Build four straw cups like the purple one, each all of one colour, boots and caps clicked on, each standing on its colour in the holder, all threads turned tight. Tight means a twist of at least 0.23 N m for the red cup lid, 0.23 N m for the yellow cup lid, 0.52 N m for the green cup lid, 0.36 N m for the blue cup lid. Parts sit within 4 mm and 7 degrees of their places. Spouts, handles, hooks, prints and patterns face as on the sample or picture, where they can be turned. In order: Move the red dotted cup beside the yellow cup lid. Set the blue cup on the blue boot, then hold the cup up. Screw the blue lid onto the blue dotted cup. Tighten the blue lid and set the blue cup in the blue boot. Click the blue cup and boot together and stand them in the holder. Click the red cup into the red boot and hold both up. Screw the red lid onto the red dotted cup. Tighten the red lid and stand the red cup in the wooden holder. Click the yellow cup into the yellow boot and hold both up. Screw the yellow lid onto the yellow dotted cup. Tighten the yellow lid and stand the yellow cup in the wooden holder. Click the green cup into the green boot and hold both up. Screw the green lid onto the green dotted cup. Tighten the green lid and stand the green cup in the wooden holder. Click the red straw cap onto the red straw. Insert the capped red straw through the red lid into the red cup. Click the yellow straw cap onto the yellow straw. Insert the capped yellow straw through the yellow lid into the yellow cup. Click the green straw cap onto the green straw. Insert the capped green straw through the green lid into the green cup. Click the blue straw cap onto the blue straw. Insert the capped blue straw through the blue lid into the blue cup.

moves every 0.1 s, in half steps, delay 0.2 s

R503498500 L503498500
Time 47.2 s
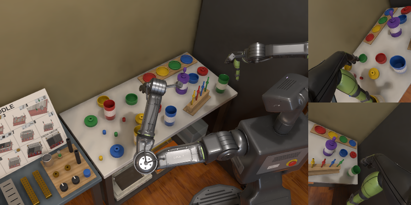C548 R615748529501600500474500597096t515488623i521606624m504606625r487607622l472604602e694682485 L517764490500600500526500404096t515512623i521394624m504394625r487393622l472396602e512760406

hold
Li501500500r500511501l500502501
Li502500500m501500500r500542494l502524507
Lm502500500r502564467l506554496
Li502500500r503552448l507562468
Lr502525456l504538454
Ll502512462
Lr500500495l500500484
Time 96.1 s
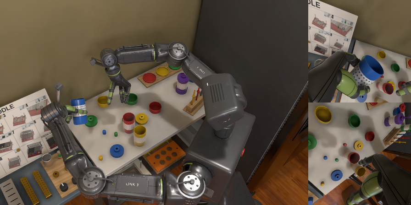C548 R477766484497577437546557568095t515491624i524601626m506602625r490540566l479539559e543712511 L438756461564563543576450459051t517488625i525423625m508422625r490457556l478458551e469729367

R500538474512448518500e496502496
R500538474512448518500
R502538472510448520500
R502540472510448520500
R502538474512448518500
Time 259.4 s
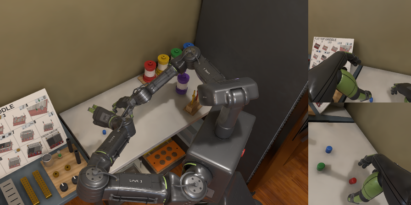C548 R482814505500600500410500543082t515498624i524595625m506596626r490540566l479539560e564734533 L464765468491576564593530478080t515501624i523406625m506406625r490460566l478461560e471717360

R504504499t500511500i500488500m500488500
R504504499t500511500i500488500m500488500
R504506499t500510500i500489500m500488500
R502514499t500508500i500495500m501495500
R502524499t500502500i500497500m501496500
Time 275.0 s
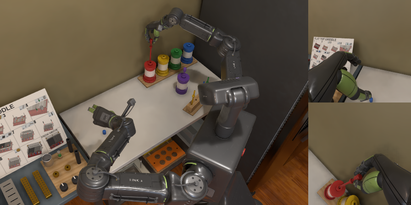C548 R516752584494600502418494557008t515535624i524558625m506559625r490542556l478541551e607722540 L465765468491576564593530478080t515501624i523406625m506406625r490460566l478461560e471717360

hold
hold
hold
R501512496
R501530496
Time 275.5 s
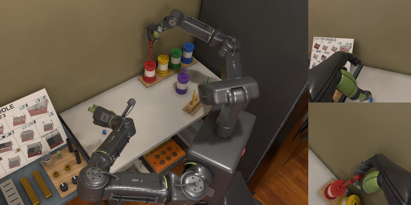C548 R516753584494600502418494557008t515535624i524558625m506559625r490542556l478541551e607723540 L465765468491576564593530478080t515501624i523406625m506406625r490460566l478461560e471717360

R503552497
R503566497e510516501
R503572497e506514502
R501570496
R501556496
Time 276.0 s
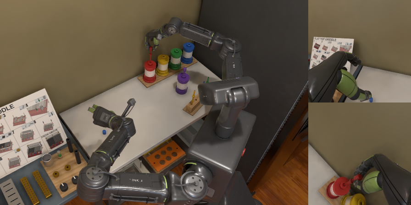C548 R516768584494600502418494557008t515535624i524558625m506559625r490542556l478541551e609726540 L465764468491576564593530478080t515501624i523406625m506406625r490460566l478461560e471717360

R501540496
R501522496
R501510496
hold
hold
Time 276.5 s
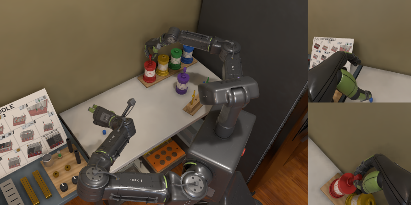C548 R516778584494600502418494557008t515535624i524558625m506559625r490542556l478541551e610729541 L465765468491576564593530478080t515501624i523406625m506406625r490460566l478461560e471717360

hold
R501498498t502510497i498494498m500494498r500501500
R501498498500498500500t501504499i499498499m500498499
R501498498500500500500t500499500i500501500m500501500r500499500
Rt500497500i500503500m500503500r500499500
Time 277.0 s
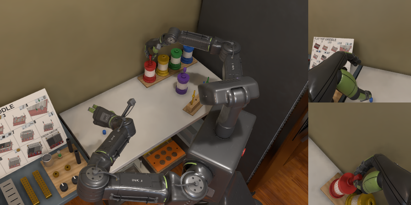C548 R516778584494600502418494557009t515534625i524558626m506559625r490543556l478541551e610729541 L465765468491576564593530478080t515501624i523406625m506406625r490460566l478461560e471717360

Rt500497500i500504500m500504500
Ri500503500
Rt500498500i500503500m500501500r500500501l500500501
R501496496t500499500i500501500r500500503l501498503
Rr500499504l501498505
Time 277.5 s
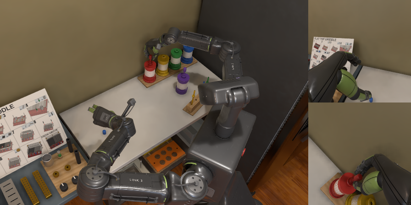C548 R516779584494600502418494557017t515531625i524563626m506563625r490542557l478541551e609729541 L465765468491576564593530478080t515501624i523406625m506406625r490460566l478461560e471717360

Rr500499507l500499503
Rl500500502
R503496497r500499505l500501503
Rt500501500r500500502
Rr500500502
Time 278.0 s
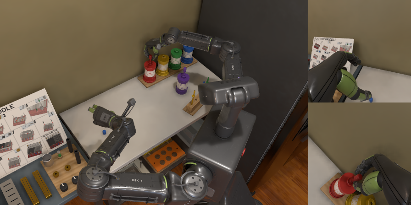C548 R516779584494600502418494557018t515530625i524563625m506563625r490540564l478540556e610729541 L465765468491576564593530478080t515501624i523406625m506406625r490460566l478461560e471717360

Rl500500501
hold
Rt500488500i500511500m500511500l500499501 L493498494
R501496498500498500500i500512500m500512500 L482498491
L459498484
R499496496500502500500l501500501 L436498478
R501488496 L418498473502500501500e504502462
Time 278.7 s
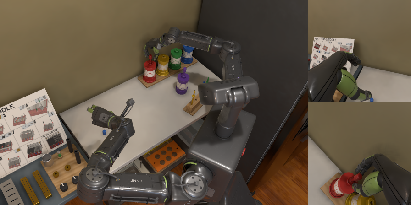C548 R516779584494600501418494557036t515521625i524573626m506573625r490540566l478539559e610729541 L462765467491576564593530477080t515501624i523406625m506406625r490460566l478461560e471718357

R501472496l501500501 L415496470e505502466
R497460487 L428494474e504500476
R491454473500498500500 L449498482
R481466447500494500500 L472498490
R469492419501490498500 L490498493
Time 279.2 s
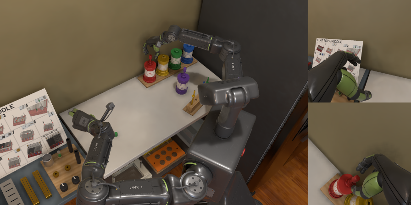C548 R515772582494600501418494557041t514519625i524575626m506575625r490540566l479539560e610728541 L441765461491576564593530477080t515501624i523406625m506406625r490460566l478461560e472718349

R460516398501488498500e481490501
R456530388501488498500
R455534386501488498500
R453536383500488500500
R453536383500488500500
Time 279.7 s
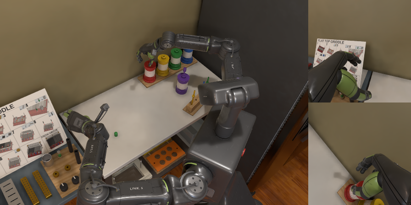C548 R506775559495600501413495549041t514519625i524575626m506575625r490540566l479539560e605726541 L439765460491576564593530478080t515501624i523405625m506406625r490460566l478461560e473719349

R455536386499488498500
R455536386499488498500e433496496
R455536384500488500500
R455534384500488500500
R455536386501488498500
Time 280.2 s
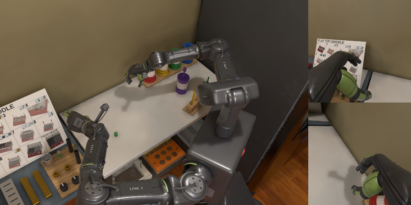C548 R493785529497600501408497539041t514519625i524575626m506575625r490540566l479539560e589727540 L439764460491576564593530478080t515501624i523406625m506406625r490460566l478461560e473719349

R455534386500488500500e409512475
R455534386500488500500e409510469
R457534386498488499500e407512460
R457536386499488498500
R457536386501488498500
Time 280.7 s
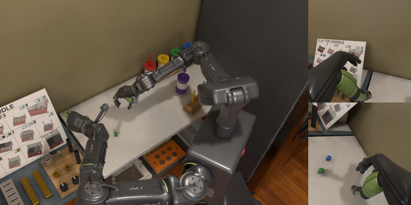C548 R480796495498600500404498528041t514519625i524575626m506575625r490540566l479539560e565730533 L439765460491576564593530478080t515501624i523405625m506406625r490460566l478461560e473719349

R455534386500488500500
R454536388500488500500e421528434
R456536388500488500500e423528425
R460534391500488500500e431528421
R460530396500488500500e439528419
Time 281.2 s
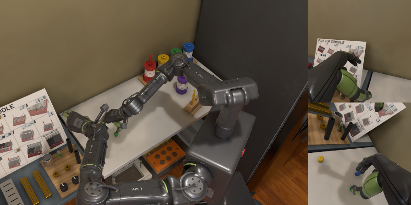C548 R468806467499600500402499518041t514519625i524575626m506575625r490540566l479539560e542738515 L439765460491576564593530478080t515501624i523406625m506406625r490460566l478461560e473719349

R468528412500490500500e452526426
R478518438499494502500
R488508468499496502500
R499502489
hold
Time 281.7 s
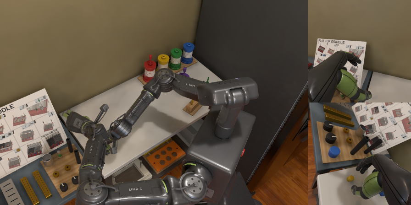C548 R459813445500600501400500509041t515519625i524575626m506575625r490540566l479539560e531743499 L439765460491576564593530478080t515501624i523405625m506406625r490460566l478461560e472718349

hold
hold
hold
hold
R503498505 L503498503
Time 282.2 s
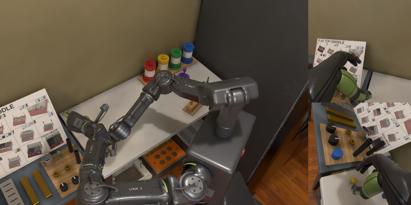C548 R459813444500600500400500509041t515519625i524575626m506575625r490540566l479539560e531743499 L439765460491576564593530478080t515501624i523405625m506406625r490460566l478461560e472718349

hold
hold
hold
hold
R504504501t500506500i500495500m500495500
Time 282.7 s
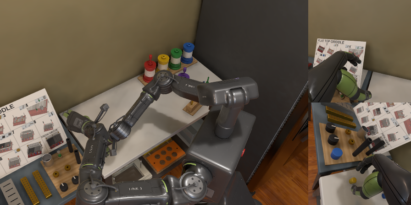C548 R459813445500600500400500509041t515519625i524575626m506575625r490540566l479539560e531743500 L439765460491576564593530478080t515501624i523405625m506406625r490460566l478461560e472719349

R503512503
R503522505t500506500i500495500m500495500
R503528503t500505500i500494500m500495500
R504526501t500505500i500494500m500495500
R502518501t500505500i500494500m500495500
R502508501t500505500i500494500m500495500
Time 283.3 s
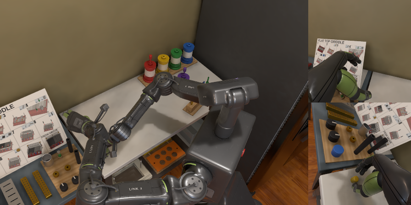C548 R459819445500600500400500509026t515527625i524567626m506568625r490540566l479539560e532747499 L439765460491576564593530478080t515501624i523406625m506406625r490460566l478461560e472719349

Rt500505500i500494500m500495500
Rt500505500i500494500m500495500
Rt500505500i500494500m500495500
R503496503t500501500i500499500m500495500
R510488507t501506498i499497499m500498499r500500499
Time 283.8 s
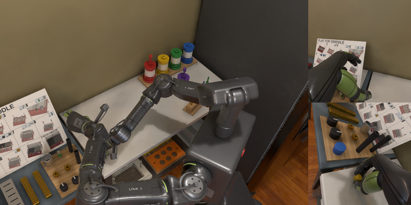C548 R459821445500600500400500509012t515533625i524559626m506561625r490540566l479539560e532748499 L439765460491576564593530478080t515501624i523405625m506406625r490460566l478461560e472719349

R521476514500498500500t501512496i499495498m500497498r500500497l500500497
R544464529500494500500t502515495i499494497m500496497e524470548
R566458545500492500500t501511497i499495498m500496498r500500497e542460572
R585460561500490500500i498494498m499495498r500500497l501501498e559460585
R597460568500488500500t502512497i498493498l501501498e575464589
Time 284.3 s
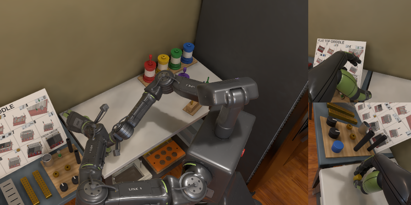C548 R465816449499600501400499506009t515535624i524558625m507560625r490540564l479539557e537743509 L439765460491576564593530478080t515501624i523405625m506406625r490460566l478461560e472719349

R601462571500486500500t502513495i498492497m499494497r500500497l501501498e589466589
R603462572501486498500t502514495r500500497l500500498e597466583
R603464570501486498500l500500498e610468574
R601462570501486498500r500501497l500500498e621468567
R602462572501486498500e632468555
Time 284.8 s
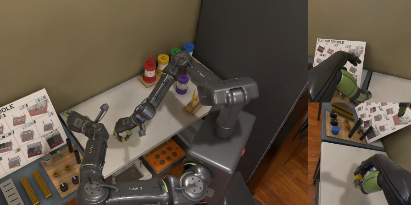C548 R491806468499600500400499495008t514535624i524558625m506559625r490540560l479540554e561734531 L439765460491576564593530478080t515501624i523405625m506406625r490460566l478461560e473719349

R601462571501486498500l500501498e645468546
R601464571499486498500e655478531
R601462571501488498500r500501499e662488514 L502498499
R601462570501488498500e669504497
R603462570501486498500
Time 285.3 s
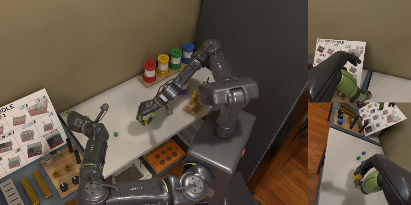C548 R520795489499600500402499482008t514535624i524558625m506559625r490541557l478541551e601727541 L439765461491576564593530478080t515501624i523405625m506406625r490460566l478461560e472719349

R601462571500486500500r499501499
R599464569500486500500
R599462569501486498500
R601462570501486498500e603566427
R601462570501486498500
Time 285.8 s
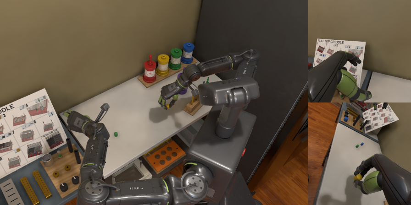C548 R544786505499600500404499472008t514535624i524558625m506559625r490543556l478542551e644739529 L439764461491576564593530478080t515501624i523406625m506406625r490460566l478461560e472719349

R597464568499486498500
R591472562499488498500
R579482553500488500500e527526464
R554494536e515518477
R531502521501496498500e508510488
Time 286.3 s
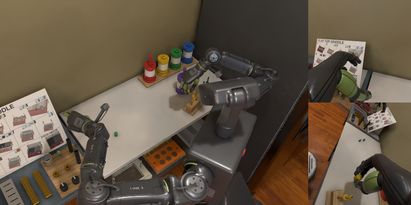C548 R569778523499600500408499461008t514535624i524558625m506559625r490543556l478542551e659751513 L439765461491576564593530478080t515501624i523405625m506406625r490460566l478461560e472719349

R514502508
hold
hold
hold
R501498498
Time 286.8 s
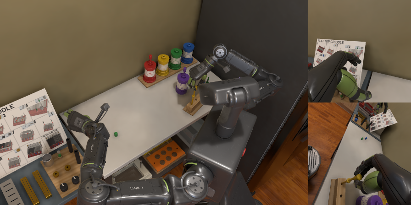C548 R575779527499600500409499458008t514535624i524558625m506559625r490543556l478542551e660753511 L439765461491576564593530478080t515501624i523406625m506406625r490460566l478461560e472719349

hold
R499498496
hold
R499498496
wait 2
R500502494
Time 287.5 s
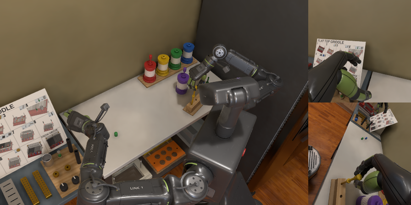C548 R574779527499600500409499458008t514535624i524558625m506559625r490543556l478542551e660753512 L439765461491576564593530478080t515501624i523406625m506406625r490460566l478461560e472719349

R500504492
R500506494
R501506496
R501510496
R501512498
R501512498
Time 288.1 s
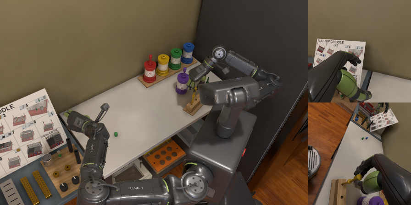C548 R574781526499600500409499458008t514535624i524558625m506559625r490543556l478542551e661753511 L439764461491576564593530478080t515501624i523406625m506406625r490460566l478461560e472719350

R501510498
R501506496
hold
hold
hold
